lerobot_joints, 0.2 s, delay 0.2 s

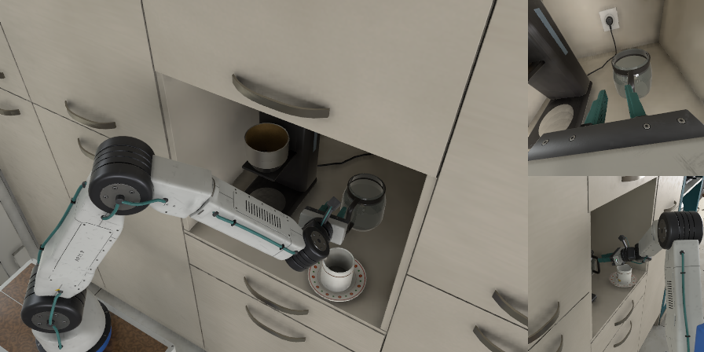R joints 54 26 107 93 53 53, 775 -467 146, 92 10 -37, 10 -99 0, 32. Camera -72 -778 1172, 60 37 -71, 52 -85 -1
{"j1.pos": 53.9, "j2.pos": 25.5, "j3.pos": 107.1, "j4.pos": 92.8, "j5.pos": 53.4, "j6.pos": 52.6, "grip.pos": 29}

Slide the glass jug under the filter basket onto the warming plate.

{"j1.pos": 49.8, "j2.pos": 30.0, "j3.pos": 103.0, "j4.pos": 103.4, "j5.pos": 43.8, "j6.pos": 50.3, "grip.pos": 29}
